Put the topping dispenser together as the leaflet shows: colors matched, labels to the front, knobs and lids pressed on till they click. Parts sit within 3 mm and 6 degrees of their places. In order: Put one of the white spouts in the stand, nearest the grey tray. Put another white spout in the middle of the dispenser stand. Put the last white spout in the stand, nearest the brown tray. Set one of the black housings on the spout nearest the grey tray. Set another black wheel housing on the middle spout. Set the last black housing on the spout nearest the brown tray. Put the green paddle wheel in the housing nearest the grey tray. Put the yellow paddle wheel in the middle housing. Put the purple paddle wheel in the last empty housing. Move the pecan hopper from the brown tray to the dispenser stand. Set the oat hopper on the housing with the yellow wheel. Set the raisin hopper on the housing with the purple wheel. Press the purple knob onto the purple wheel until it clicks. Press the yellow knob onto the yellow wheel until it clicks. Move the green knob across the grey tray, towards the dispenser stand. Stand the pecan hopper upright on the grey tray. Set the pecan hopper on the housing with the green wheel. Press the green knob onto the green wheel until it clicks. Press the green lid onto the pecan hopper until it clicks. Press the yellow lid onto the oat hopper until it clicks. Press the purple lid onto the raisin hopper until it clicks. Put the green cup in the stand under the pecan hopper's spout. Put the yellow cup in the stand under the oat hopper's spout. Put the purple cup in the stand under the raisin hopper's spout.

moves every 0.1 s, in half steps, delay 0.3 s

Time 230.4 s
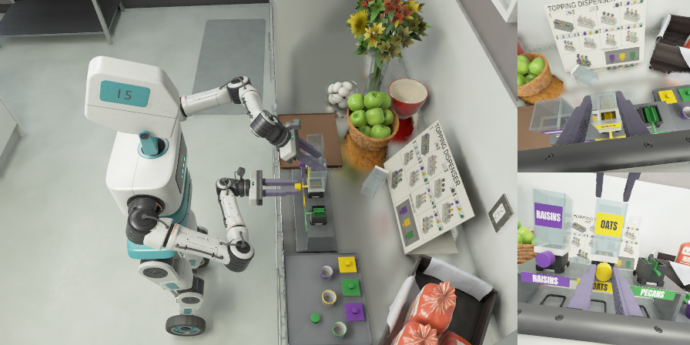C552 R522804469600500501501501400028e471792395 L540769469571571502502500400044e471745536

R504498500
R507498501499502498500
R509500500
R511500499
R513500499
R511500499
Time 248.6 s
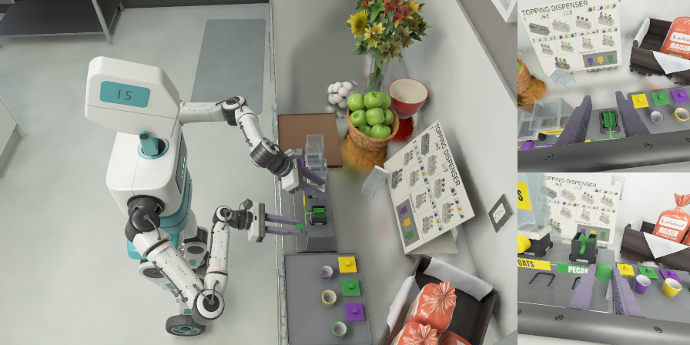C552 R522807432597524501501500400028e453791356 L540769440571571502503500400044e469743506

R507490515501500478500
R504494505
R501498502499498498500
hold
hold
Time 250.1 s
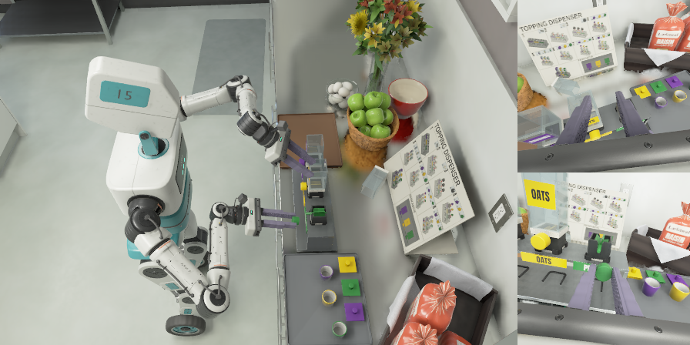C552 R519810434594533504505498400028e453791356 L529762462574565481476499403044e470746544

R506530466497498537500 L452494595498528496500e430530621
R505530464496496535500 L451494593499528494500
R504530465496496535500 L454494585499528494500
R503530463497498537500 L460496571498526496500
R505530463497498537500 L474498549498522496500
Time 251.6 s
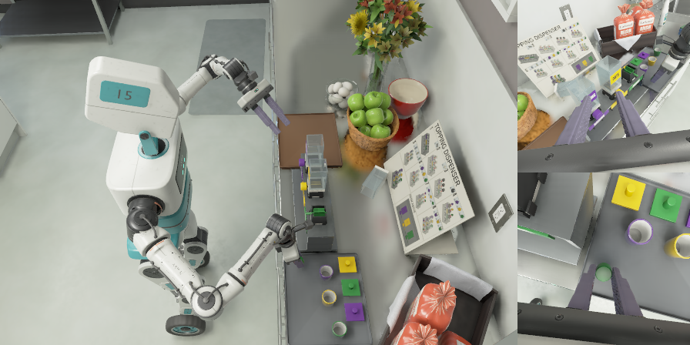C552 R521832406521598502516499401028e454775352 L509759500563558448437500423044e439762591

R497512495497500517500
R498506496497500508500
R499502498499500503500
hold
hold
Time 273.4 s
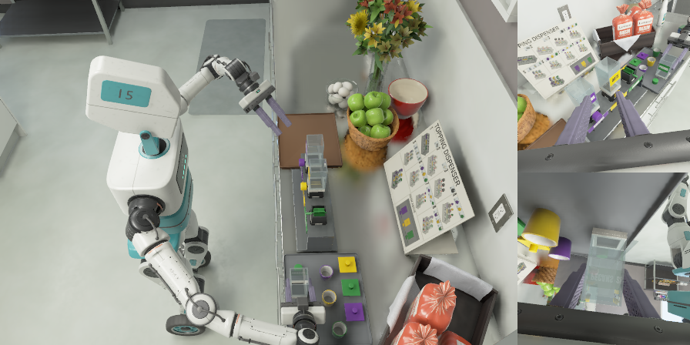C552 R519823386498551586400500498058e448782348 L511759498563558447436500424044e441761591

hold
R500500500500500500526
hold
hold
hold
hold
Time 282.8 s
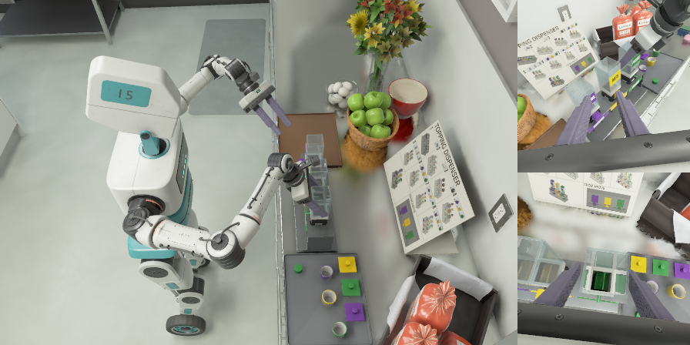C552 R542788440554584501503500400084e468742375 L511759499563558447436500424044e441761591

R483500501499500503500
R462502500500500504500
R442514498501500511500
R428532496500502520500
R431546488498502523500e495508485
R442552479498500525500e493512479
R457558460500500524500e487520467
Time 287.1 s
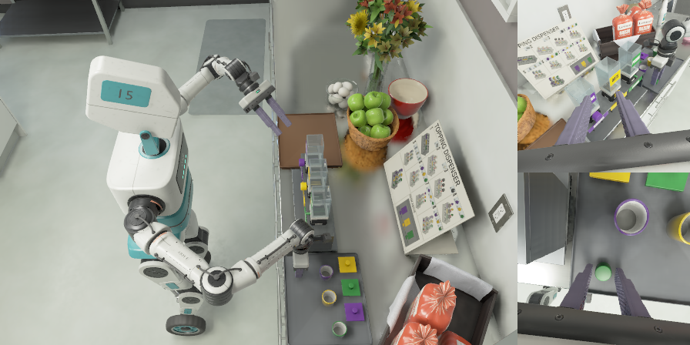C552 R520837403500600500501500400040e461763358 L511759499563558447436500424044e441761591

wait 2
R501486502499500498500
R502472504500500491500
R504468509501500478500
R503472516501500469500e469482466
R502472523501500464500
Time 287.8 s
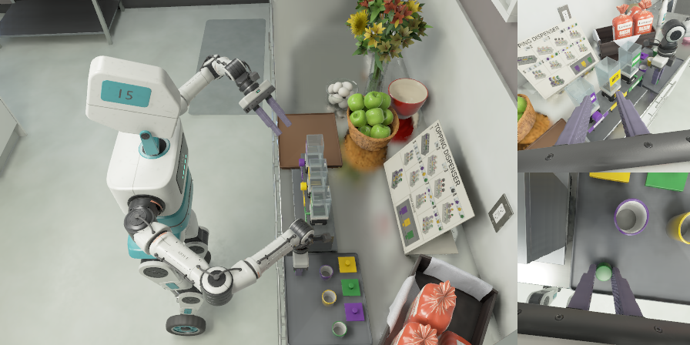C552 R520835403502600500501500400028e460761357 L511759499563558447436500424044e441761591

R502472528500500462500
R499474531500500462500
R498474534500500462500 L501500497
R499472536502500462500 L508502483501494502500
R498474538502500462500 L519504465502486504500
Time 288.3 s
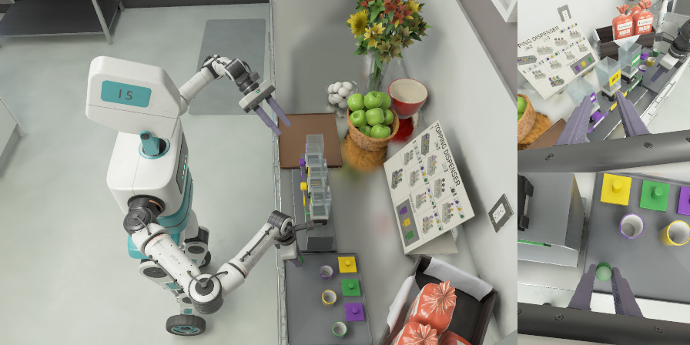C552 R521827409533594500501499400028e453759349 L511759499563558447436500424044e441761591

R498474538500498462500 L535508437503476505500
R501474539500498462500 L545512417503470505500
R501472539502500462500 L549512407503468505500
R501472539502500462500e524514522 L548510405503468507500
R502472539500500462500e530514530 L547510407503468507500
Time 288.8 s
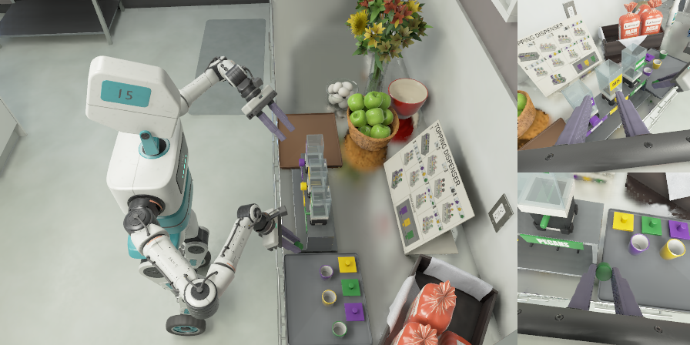C552 R520820419565576501501500400028e452761349 L516761488567560456446499416044e456757577

R504472538500500462500 L546512408501468506500
R506472537501500460500 L547516407501468506500
R506472537501500460500 L547514407503468505500e520468358
R507474534499500461500 L545516406503468505500e505472354
R509474529499500461500 L543518412501470506500e491482358
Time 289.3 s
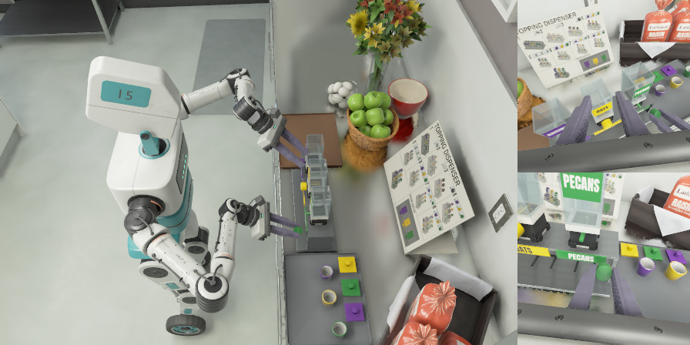C552 R521812430587549501501500400028e460767357 L529764463572566479474498403044e473747541

R510476526502500462500 L530516437502476504500
R508478523500500462500 L519510465501484502500
R508484516499498470500 L509506487
R508490507501498479500e506508517
R505496502499500489500e504502509 L500502500500500500500
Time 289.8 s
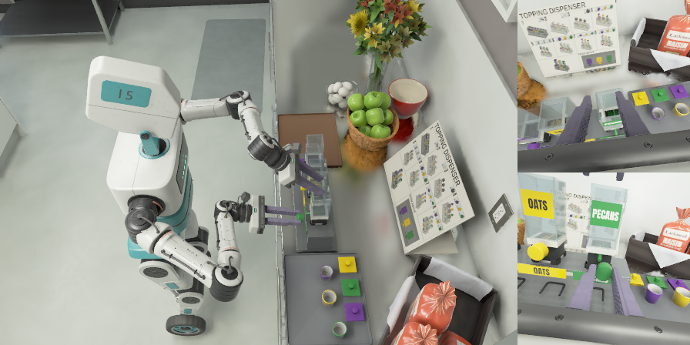C552 R523805438599514501501501400028e466775367 L540768441571570501501501400044e471742508

hold
R500500500500500500500
R500498500
hold
hold
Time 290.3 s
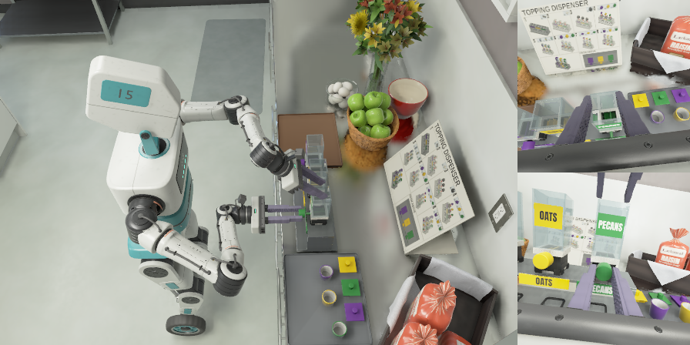C552 R524804440600500501501500400028e467777369 L540769440571571502503500400044e470743507

R502500499
R504500498
R506500499
R509500500
R512500501
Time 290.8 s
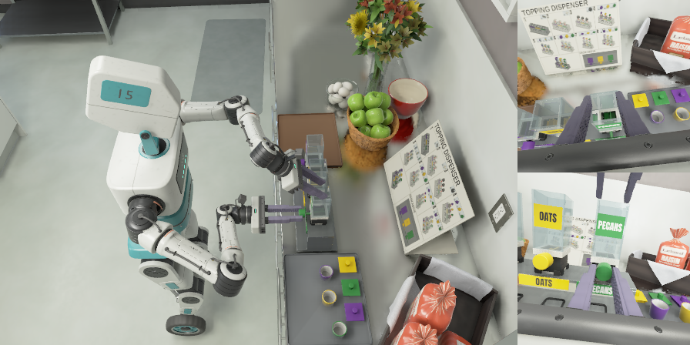C552 R524804440600500501501500400028e467777369 L540769440571571502503500400044e470743507

R512500501
R511500499
R508500498
R504500500
hold
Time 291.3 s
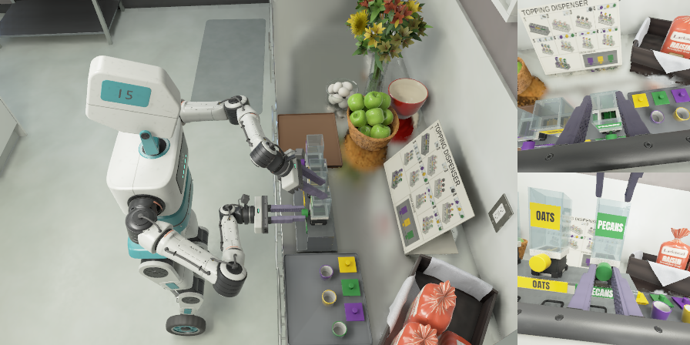C552 R527804440600500501501501400028e467777369 L540769440571571502503500400044e470743507

hold
hold
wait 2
R498502501
hold
hold
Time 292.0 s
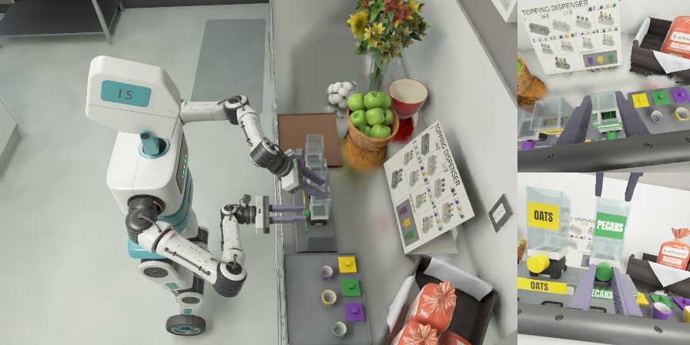C552 R528804440600500501501501400028e467776369 L540769440571571502503500400044e470743507

hold
L504514498499500503500
R502500499 L506530499498500505500
R509500500 L508536498498500505500
R518500501 L505542497499500507500
R526502499e504490503 L507544497
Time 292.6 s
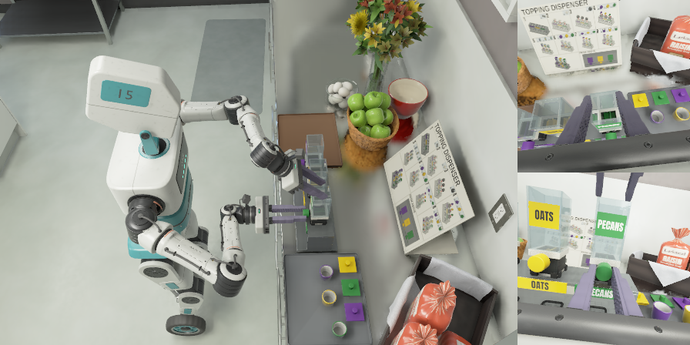C552 R528804440600500501501501400028e467777369 L541770440570571502503500400044e471744507

R534502497502502499500
R539502498
R541500498
R540500497
hold
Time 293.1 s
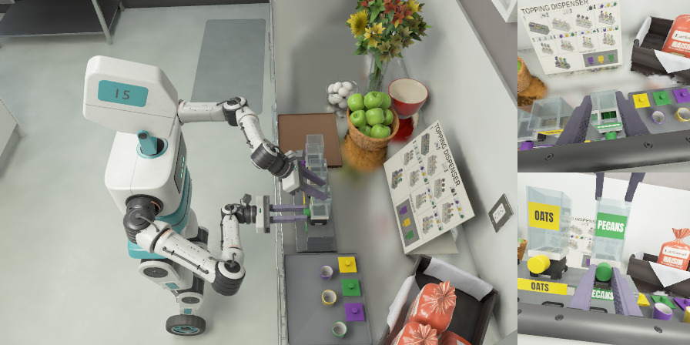C552 R529804440600500501501501400028e467776370 L541771440571570503503501400044e471744507

hold
hold
R522500496 L505534496498502510500
R510500498 L503520496497502508500
R503500496 L501504497498500505500
R496500497 L499490498498500501500
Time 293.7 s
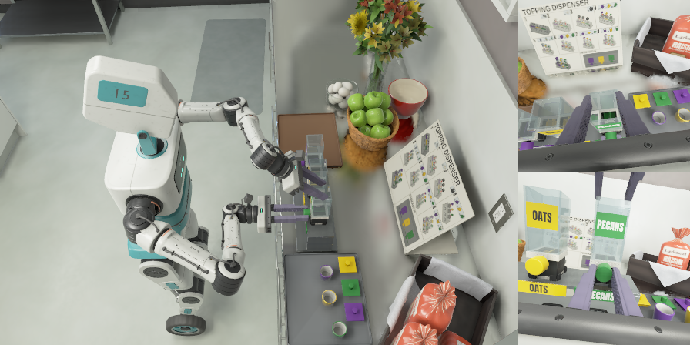C552 R530804440600500501501501400028e467776370 L541771441571570503503501400044e471744507

L499486498
R497500499
R498500501
hold
hold
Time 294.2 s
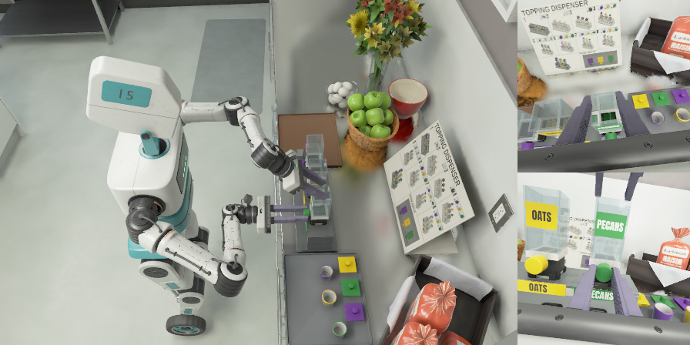C552 R529804440600500501501501400028e467777369 L541769440571571502503500400044e470743507

hold
R500500500500500500513
hold
hold
hold
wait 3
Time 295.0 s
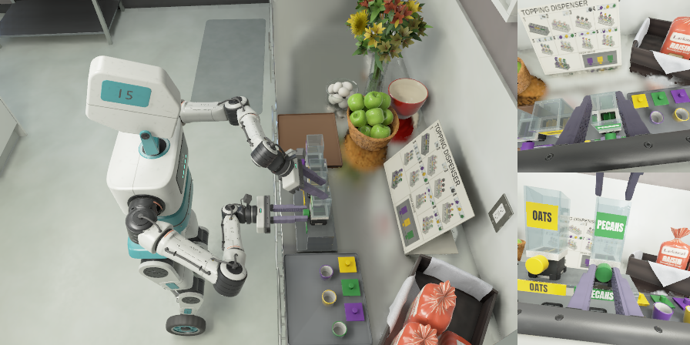C552 R529804440600500501501501400041e467777369 L541769440571571502503500400044e470743507

hold
R482502499499500503500e501498502 L494494511
R467502495498500505500e500492496 L488488527500502500500
R462502480500500513500 L483484559499506498500
R470504459499500522500 L477486588500510500500e514500610
R487506438498500525500 L473488603500510500500e506502623
R504502428498500525500 L472490606500510500500e497510621
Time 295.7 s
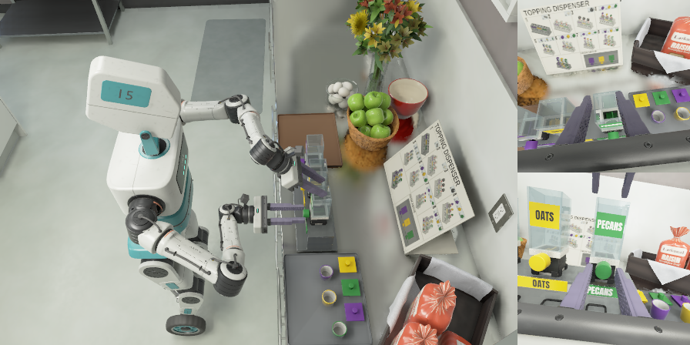C552 R524804439600503501501500400041e466775367 L539767444571571501501500400044e472743515

R520500420501500526500 L474494605501510502500e488514616
R535500420501500526500 L475494607501510502500
R550504422499500527500 L473496608501510502500
R559512424499498527500 L473498608501510502500
R566520429498498525500e462472476 L475496607500510500500
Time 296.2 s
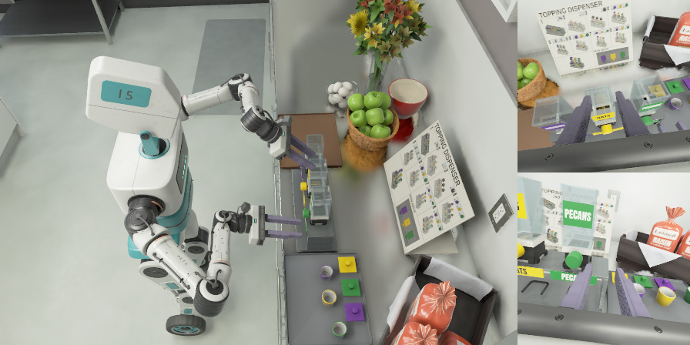C552 R524804420596527501501500400041e449764346 L532764472571570494491500400044e470746548

R572528436498500525500e489474494 L475496607500510500500e443520599
R574534441499500527500e507480506 L475496608501512502500e434518595
R574540446499500527500e520482515 L475496607501512502500e427522589
R571544449499500527500e531484523 L474498605500510500500e419524582
R567542454499500527500e539484531 L474496605500510500500
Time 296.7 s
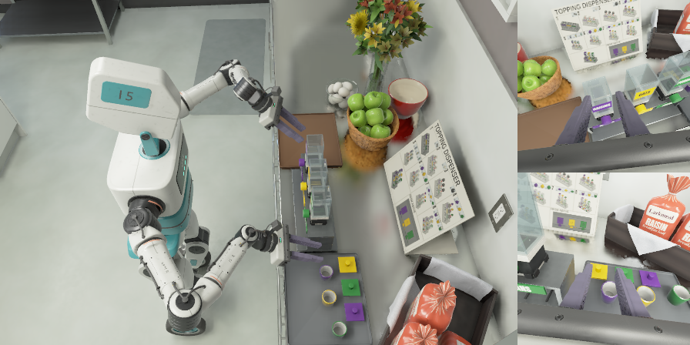C552 R542809401587550501502500400041e442757341 L525762502571569486481499402044e456752577

R557538460498500525500e540484534 L474496605500510500500
R546534470498500525500 L474496605500510500500
R530524479500500520500 L474496605500510500500
R515516489500500513500 L475498602503510501500
R505508496 L480498575503508501500
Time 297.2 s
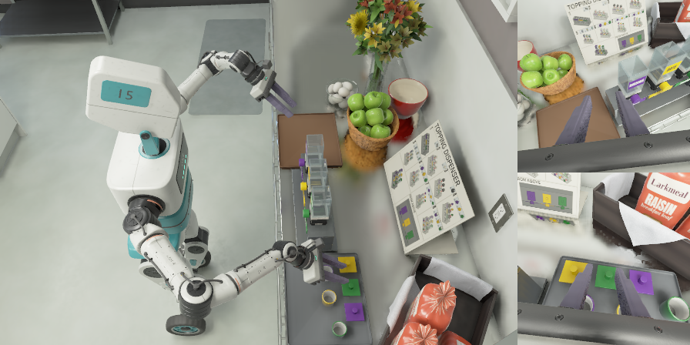C552 R560820388572570501502499400041e452753349 L517762531569569478471499404044e432759596

L488498545500504500500
L496498520500502500500
L500500504
hold
hold
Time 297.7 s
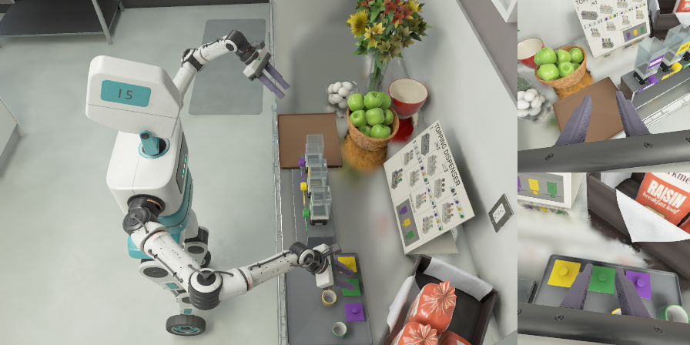C552 R564823386566575501503500400041e455753352 L512761551567569474464500407044e417760602

R502510499 L500500500
R504522498501502502500
R505538497
R508546498
R509542500
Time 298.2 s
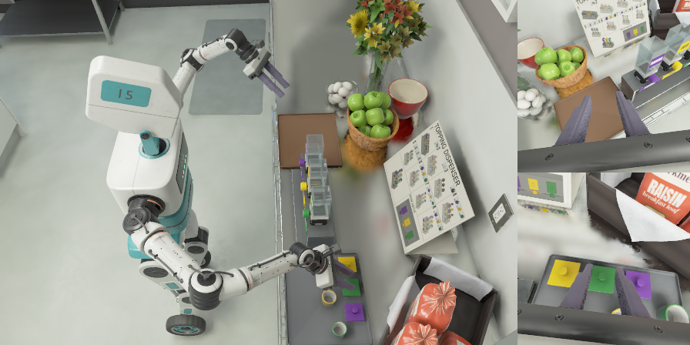C552 R564825386566575501502500400041e455754352 L512761551567569474464500407044e417760602

R505526502
R503512501e505496506
R500504500e502492504
hold
hold
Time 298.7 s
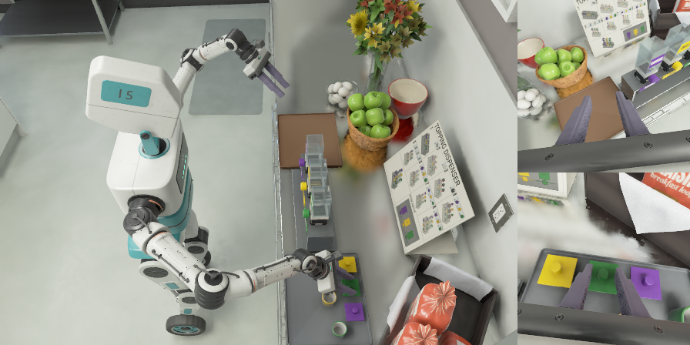C552 R566834386565576501502500400041e458758355 L512761551567569474464500407044e417760602

hold
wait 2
R502500499
hold
R500500500
hold
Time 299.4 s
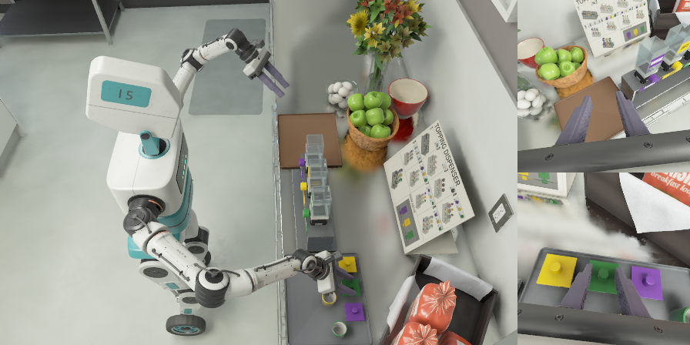C552 R566834386565576501502500400041e458757355 L512761551567569474464500407044e418761602

hold
R500500500500500500460
hold
hold
hold
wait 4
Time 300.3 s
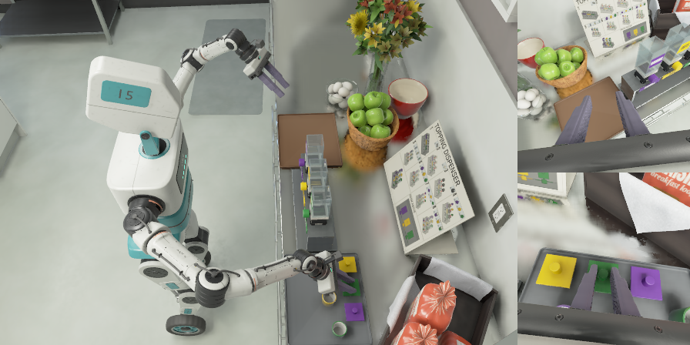C552 R566834386565576501502500400016e458757355 L512761551567569474464500407044e418761602

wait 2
R498482501
R497462504
R490436516
R483414525
R478402532
